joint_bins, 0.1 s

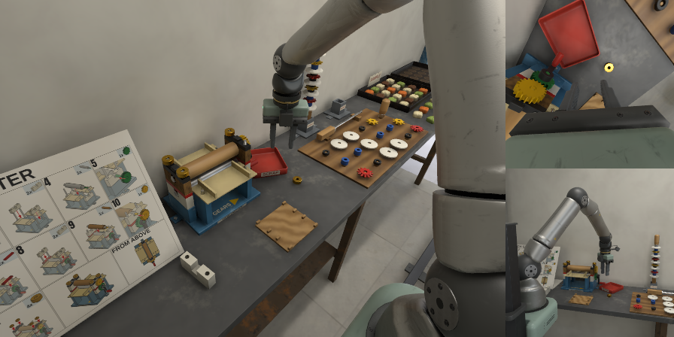R joints 42 36 21 98 -16 49 31, 521 -240 139, 0 0 -100, -71 -71 0, 39. Torso joints 512. Base. Camera 111 284 569, 55 -56 -62, -70 -72 2

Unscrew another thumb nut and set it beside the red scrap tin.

116 127 121 118 135 137 161 90 128 128 128 128
